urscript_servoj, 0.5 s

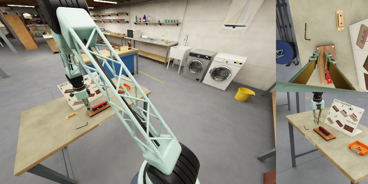R joints -7 44 101 0 35 112, 818 94 94, 0 0 -100, 97 -26 0, 14. Torso joints 166. Base. Camera 44 152 769, 59 -53 -61, -67 -74 0
servoj([-0.1195, 0.7683, 1.7569, -0.0044, 0.6142, 1.9536])
rq_move(235)
set_torso([0.166])
set_base([0.000, 0.000, 0.0000])

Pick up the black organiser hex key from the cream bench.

servoj([-0.1662, 0.7569, 1.7865, 0.0051, 0.5990, 1.2367])
